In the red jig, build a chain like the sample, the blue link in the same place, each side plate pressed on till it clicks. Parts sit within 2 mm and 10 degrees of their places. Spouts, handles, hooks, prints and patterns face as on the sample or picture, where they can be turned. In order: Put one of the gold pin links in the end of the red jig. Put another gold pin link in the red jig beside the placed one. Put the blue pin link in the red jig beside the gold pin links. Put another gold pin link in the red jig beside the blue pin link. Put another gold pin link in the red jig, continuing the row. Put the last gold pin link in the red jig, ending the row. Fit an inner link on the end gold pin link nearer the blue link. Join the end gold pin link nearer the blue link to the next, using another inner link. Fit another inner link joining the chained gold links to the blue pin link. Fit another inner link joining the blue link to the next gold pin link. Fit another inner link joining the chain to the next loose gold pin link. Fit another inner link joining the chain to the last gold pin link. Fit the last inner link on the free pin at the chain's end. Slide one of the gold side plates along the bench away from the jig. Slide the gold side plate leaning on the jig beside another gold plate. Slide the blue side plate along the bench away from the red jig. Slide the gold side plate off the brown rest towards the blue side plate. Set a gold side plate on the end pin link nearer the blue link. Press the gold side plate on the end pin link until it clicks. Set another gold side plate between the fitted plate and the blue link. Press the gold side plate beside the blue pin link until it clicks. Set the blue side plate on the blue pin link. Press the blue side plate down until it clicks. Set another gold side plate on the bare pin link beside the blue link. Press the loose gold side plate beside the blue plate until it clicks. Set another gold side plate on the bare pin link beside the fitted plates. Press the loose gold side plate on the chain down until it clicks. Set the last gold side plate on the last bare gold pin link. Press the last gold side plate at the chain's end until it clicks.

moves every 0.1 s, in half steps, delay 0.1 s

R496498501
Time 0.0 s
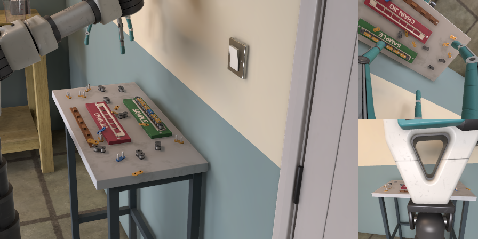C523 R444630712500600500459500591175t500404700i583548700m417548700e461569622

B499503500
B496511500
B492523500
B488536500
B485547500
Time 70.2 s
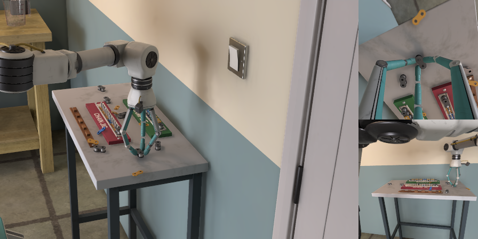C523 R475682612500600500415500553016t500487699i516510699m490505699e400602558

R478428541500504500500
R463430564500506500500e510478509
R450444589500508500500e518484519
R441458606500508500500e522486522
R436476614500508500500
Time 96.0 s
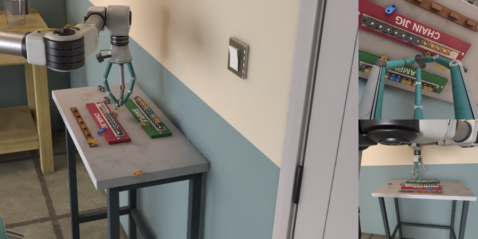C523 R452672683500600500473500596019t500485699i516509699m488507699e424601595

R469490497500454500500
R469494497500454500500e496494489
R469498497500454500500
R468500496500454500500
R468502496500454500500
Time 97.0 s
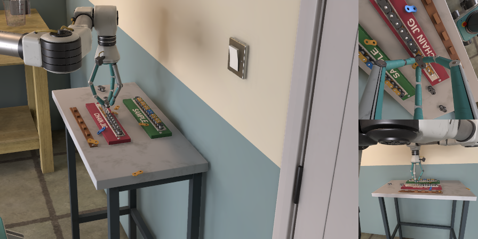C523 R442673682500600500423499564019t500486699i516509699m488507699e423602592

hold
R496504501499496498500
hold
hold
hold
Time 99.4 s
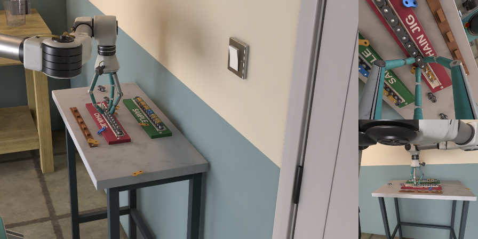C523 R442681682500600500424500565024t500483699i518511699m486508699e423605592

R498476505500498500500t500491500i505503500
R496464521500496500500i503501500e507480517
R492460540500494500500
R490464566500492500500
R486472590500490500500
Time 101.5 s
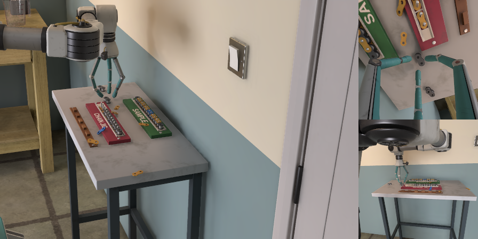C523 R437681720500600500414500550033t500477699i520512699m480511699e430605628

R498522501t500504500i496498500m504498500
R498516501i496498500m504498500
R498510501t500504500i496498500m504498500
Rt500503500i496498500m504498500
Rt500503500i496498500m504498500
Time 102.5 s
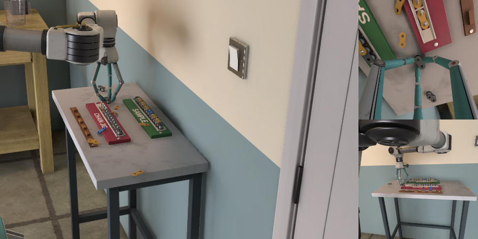C523 R437685720500600500414500550020t500483699i515508699m486506699e430607628

Ri494497498
hold
hold
R496490501500502500500
R496482501500504500500
R496478501500512500500
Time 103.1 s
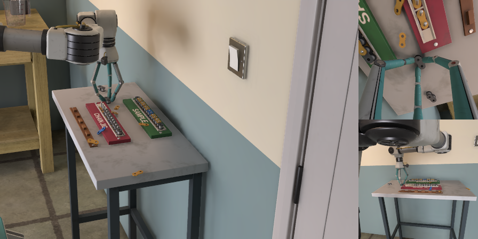C523 R437684720500600500414500551019t500484699i515508699m487507699e430607628

R498480501500522500500
R498480501500532500500
R497480499500538500500
R497478499500544500500
R497478497500546500500t500502499m505500499e500486496
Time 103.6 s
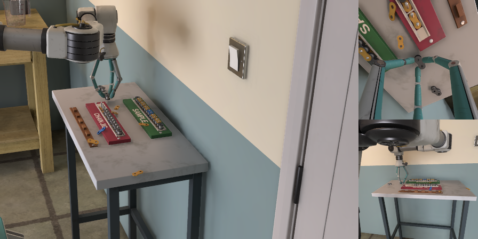C523 R437680719500600500427500569019t500484699i515508699m487507699e430606628

R497476497500548500500
R497476497499548498500
R496478495498548501500
R497480493498548501500
R499480492500548500500
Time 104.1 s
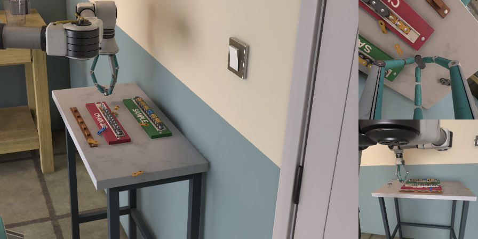C523 R437676718500600499455500589019t500484699i515508699m487507699e430603627

R498480490500548500500
R497480488500548500500
R497482486500548500500
R497482486500548500500
R497484486500548500500
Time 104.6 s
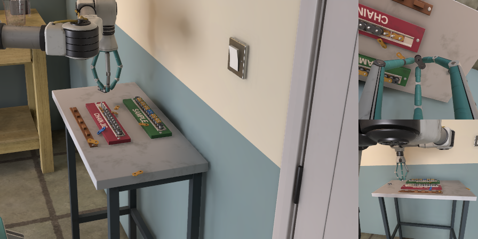C523 R437672716500600500489500599019t500484699i515508699m487507699e430602624

R496484484500548500500t500501500i493497498m506500499e500490483
R496486484500548500500e499490481
R495488483500548500500e499490481
R495490483500548500500m505500498
R495492483498548501500
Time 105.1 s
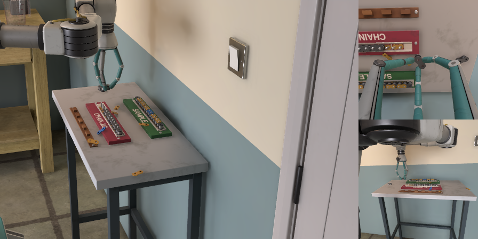C523 R437670712500600500524500597020t500483699i515508700m487507699e430600621

R497492482498550501500
R496492480500550500500
R496494480500548500500
R496494480500548500500
R496496480500548500500
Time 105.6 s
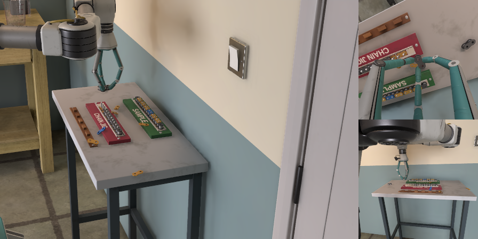C523 R437669708499600500556500583020t500483699i515508700m487507699e429600617

R496496480500548500500
R496498480499548498500
R496498480499548498500m505500499e497494475
R496498480498548501500
R496496480500548500500
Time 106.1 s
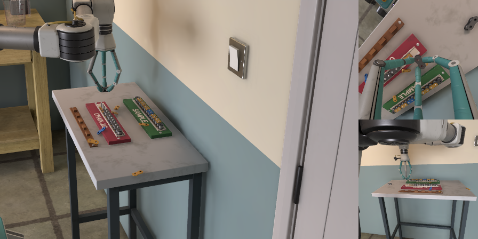C523 R436669703500600500581500558020t500483699i515508699m487507699e429599612

R496496480500548500500
R496498480500548500500
R494500481500548500500
R495500483500548500500
R497500482500548500500
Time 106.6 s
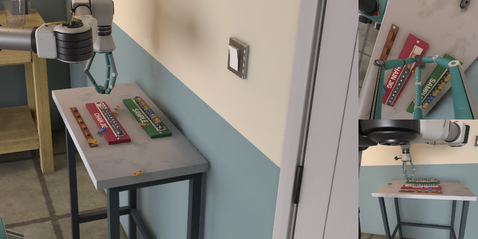C523 R436669699500600500596500527020t500483699i515508699m487507699e428600608

R496500480500548500500
R496500480500548500500
R496502480500548500500
R497502482500548500500e494498481
R495504483500548500500
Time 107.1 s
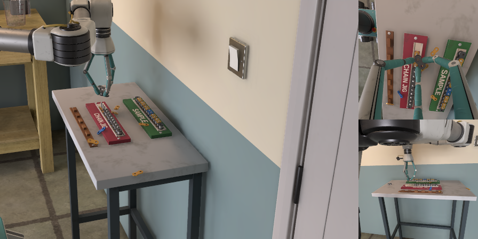C523 R436670695499600500600501492020t500483699i515508699m487507699e427600603

R495504483500548500500
R497506482500548500500
R497508482498548501500
R496510484498548501500
R496510489500546500500
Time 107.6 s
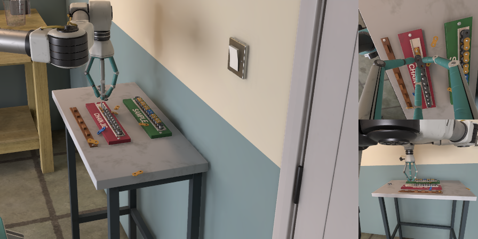C523 R436671691499600500591501458020t500483699i515508699m487507699e426601600

R496510491499540498500
R498510494499532498500
R497512499500522500500
R498512501500514500500
R498510501500508500500
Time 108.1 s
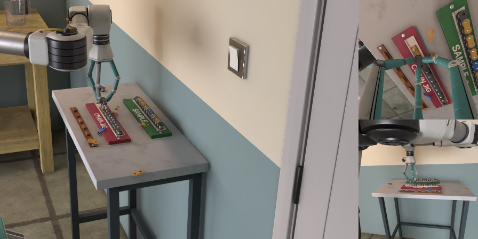C523 R436674690499600500579501439020t500483699i515508699m487507699e425602599

hold
R496500501
hold
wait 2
R495500504500504500500
R495502504500506500500
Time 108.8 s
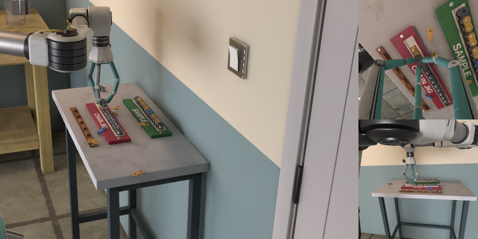C523 R436675690500600500578501437020t500483699i515508699m487507699e425603599

R495506504
R496510501
R496514501e499502498
R496518501
R496520501
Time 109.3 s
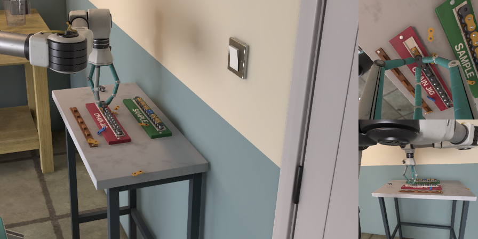C523 R435678690499600500576501436020t500483699i515508699m487507699e425604599

R498520501
R498514501
R498506501
hold
hold
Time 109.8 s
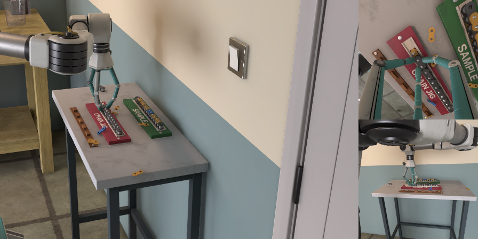C523 R435681690499600500576501436020t500483699i515508699m487507699e425605599

Rt500501500i496499499m502500500
Rt500501500i500500501m500500501
R498496501t500499500i501500500m499501500
Rt500498500i501501500m499501500
Rt500497500i502501499m498501499
R496496501t500497500m497502500
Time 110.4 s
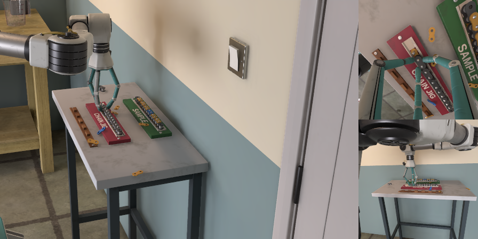C523 R435681690499600500576501436023t500482699i517509700m485508699e425605599

R496486501t500492500i507504500m492505500
R496472506500498500500i506503500
R493462526500494500500
R489460554499488498500
R485466586499482498500
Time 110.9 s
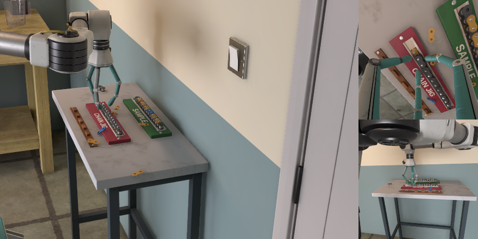C523 R435677692499600501578501437040t500473699i523513699m477513699e426603602

R480474611499476498500e521486601
R477482630500474500500e518490620
R475490637500472500500e513492633
R475494642500472500500
R474500640500472500500
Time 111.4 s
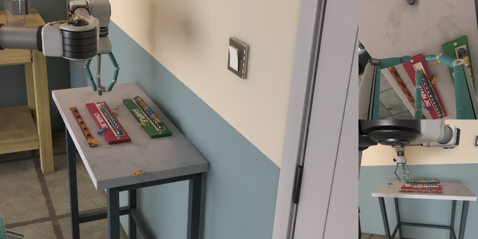C523 R431673716499600500587500451040t500473699i523513699m477513699e430601628

R475504637502472499500
R476510628502474499500
R478518612501476497500
R482524589501480497500
R487530559501486497500e485512554
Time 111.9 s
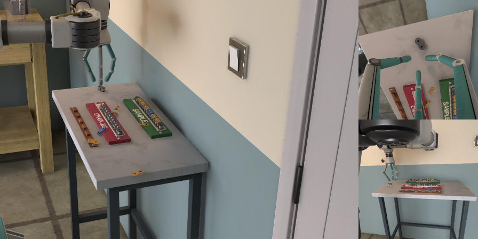C523 R427674741499600499594501467040t500473699i523513699m477513699e427602649

R493528531502492499500
R496520512
hold
hold
hold
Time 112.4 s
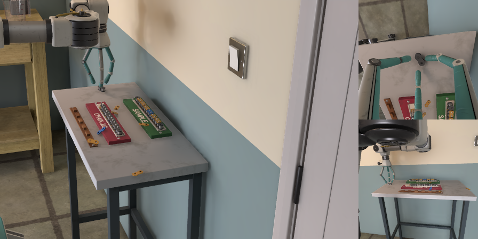C523 R426680749500600500596500474040t500473699i523513699m477513699e425604657

hold
R496508501t500504500i496498500m504498500
R496516501
R496522501t500504500i496498500m504498500
R496522501t500504500i496498500m504498500
R498516501t500504500i496498500m504498500
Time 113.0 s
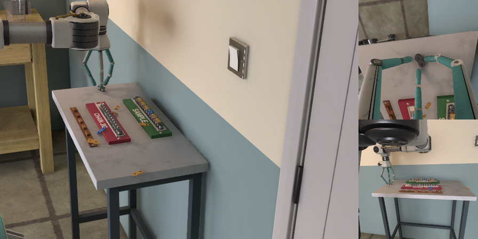C523 R426682749500600500596500473031t500478699i519511699m481511699e425606657

R498510501t500504500i496498500m504498500
R498504501t500504500i496498500m504498500
Rt500504500i496498500m504498500
Rt500500501i499500500m500499500
Rt500502499i494497498m505497498
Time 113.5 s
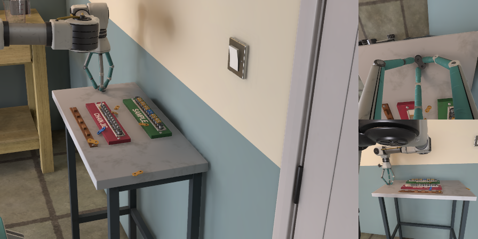C523 R426684749500600500596500473021t500484699i515509700m486508700e425607657

Rt500503499m505498498
Rt500505499i493496498m506498499
Rt500504499m506499499
hold
hold
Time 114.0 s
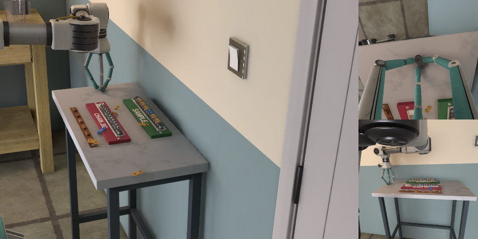C523 R426685749500600500596500473019t500485699i515509700m487507699e425607657

R498496501
R498486501m506500498
R497472499
R497452493500506500500
R499438481500512500500
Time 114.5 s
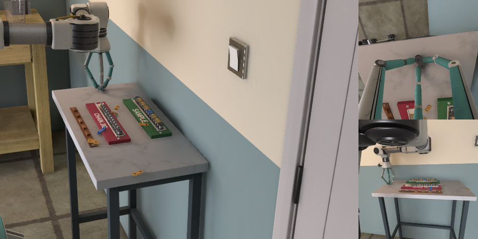C523 R426683749500600500596500473019t500485699i516509700m488507699e425606657

R504428455500518500500
R506432424500520500500e519462423
R510444397500524500500
R513462376500526500500
R512480368498526501500
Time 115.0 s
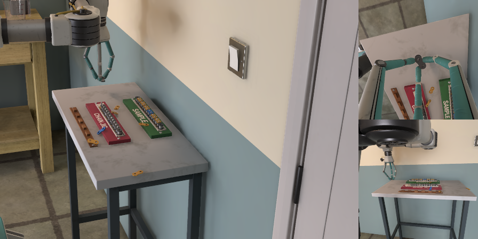C523 R427669735500600501592500461019t500485699i516509700m488508699e429599640

R513492367498526501500
R513502372498526501500
R512510379498524501500e493504380
R510518397498522501500t500502499m504500499
R506524418498518501500
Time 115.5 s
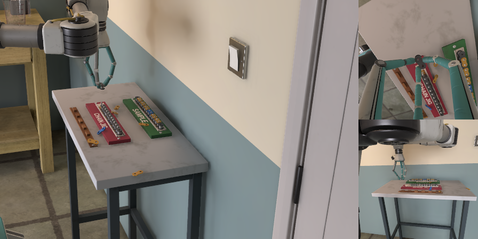C523 R431669711500600501584500446019t500485699i516509700m488508699e429600618

R503530449498512501500
R500530474
R499522492497504499500
R497510499
hold
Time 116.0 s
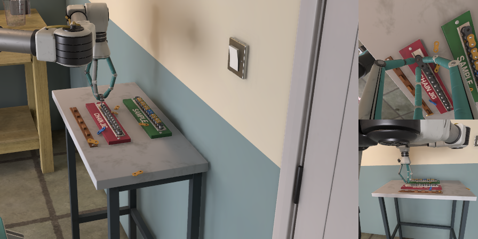C523 R432675699500600500579500438019t500485699i516509700m488508699e428602608

hold
R494500502501504497500
R493502503502506495500
R493506503
R494508502501504497500
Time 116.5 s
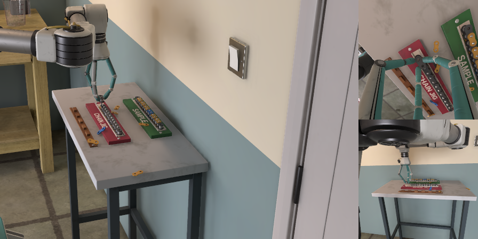C523 R432676699502600500577499436019t500485699i516509700m488508699e428603608

R496514501
R498518501
R496522501
R498522501
hold
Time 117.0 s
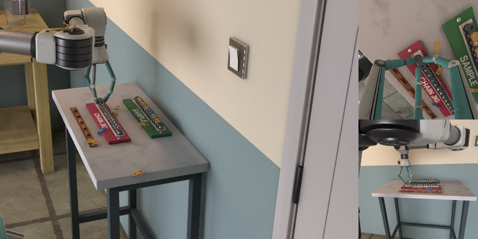C523 R431679699502600500576499435019t500485699i516509700m488508699e428605608

R498506501
hold
hold
hold
Rt500501500i496498499m502500500
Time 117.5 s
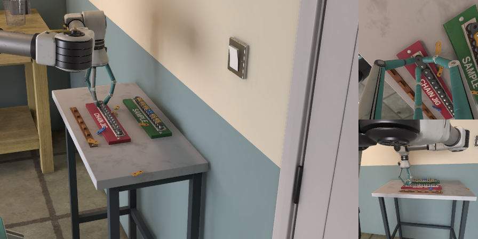C523 R431681699502600500576499435019t500485699i516509700m488508699e428606608

R496496501t500501500i500500501m500500501
Rt500499500i501500500m499501500
Rt500498500i501501500m499501500
Rt500497500i502501499m498501499
R498496501t500497500m497502500
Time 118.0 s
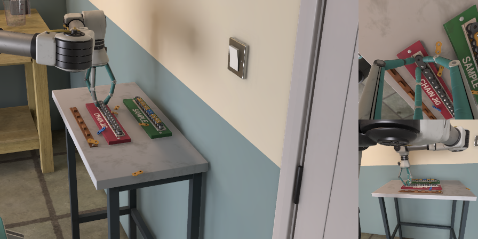C523 R431681699502600500576499435023t500483699i518510700m486509699e428605608

R498486501t500492500i506504499m492505500
R498474501t500492500m492504500
R503464503500492500500t500494501
R509462507501484502500
R522468513500472504500
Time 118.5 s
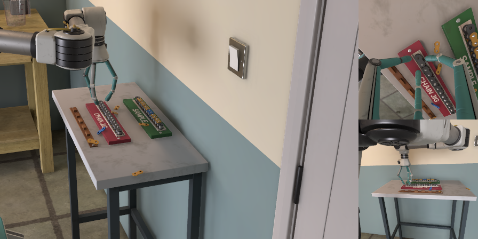C523 R432676700502600501579499438041t500474700i523514699m477513699e428603608

R535478518500464504500e503486514
R546488523500458504500e504490522
R551498525500454506500
R546510524502454506500
R541522520502456506500
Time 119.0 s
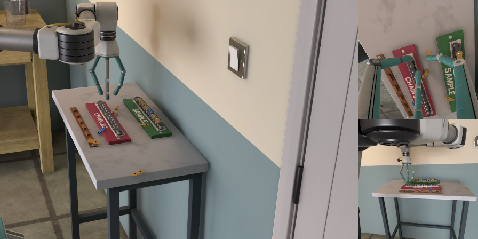C523 R441674704497600501593503464041t500473700i524514699m477513699e429602613

R528528515501462504500
R516530509501468504500
R506528504503478501500
R501524502502486499500
R498514501502492499500
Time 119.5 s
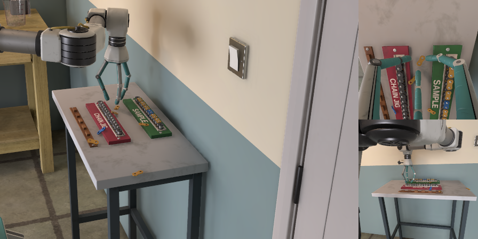C523 R445681706495600501599506484041t500473700i524514699m477513699e429605615

R498506501500496500500
hold
hold
R496498501
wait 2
Rt500503500i498499500m502499500
R496500501499502498500t500509500i493496500m507496500
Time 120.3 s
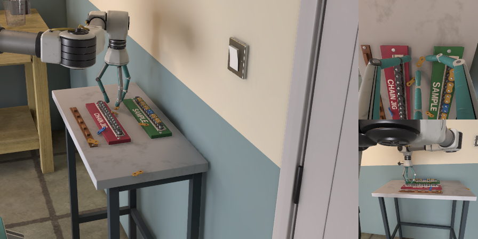C523 R445682706494600501599506486041t500474700i524514699m477513699e429606615

Rt500513500i490494500m510494500
R496502501t500511500i490494500m510494500
R498502501i496498500m504498500
R498502501i496498500m503498500
R498504501t500504498i495497498m505497498
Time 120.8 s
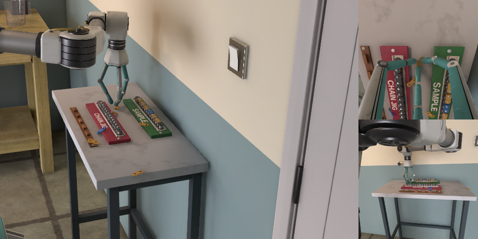C523 R445682706495600501599505485014t500488700i512507699m488507699e429606616

R498506501t500500499i499499500m501499500
R496510501t500499500i500500501m500500501
R496512501
R496510500
R496508501
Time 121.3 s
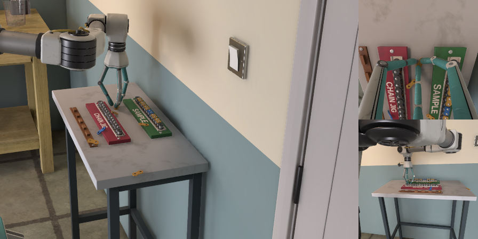C523 R445685706495600501599505485011t500488699i511506700m489506700e429607616

R494504507
R490502517
R485502528
R479502539e503498535
R473502550
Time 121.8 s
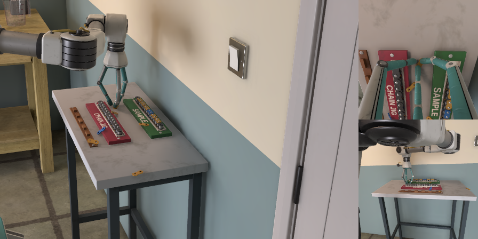C523 R443685710495600501599505485011t500488699i510506699m489505700e429608619

R468502560m501501500
R467502567
R467502567
R469502562
R472502552m501501500
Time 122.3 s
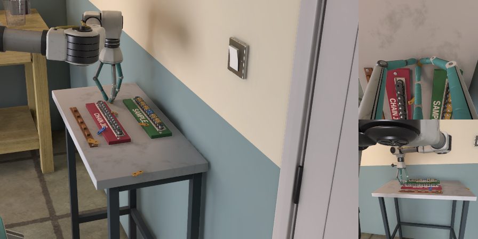C523 R437685722495600501599505485011t500488699i510506699m489506700e429608631

R476502542
R480502532
R487496520
R494488511
R497476503
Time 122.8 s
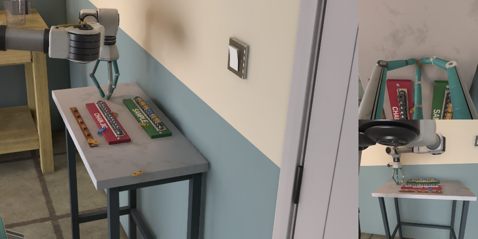C523 R434685728495600501599505485011t500488699i510506700m490507700e429608637

R498468501m500499500e502480499
R496472501
hold
hold
R498496501
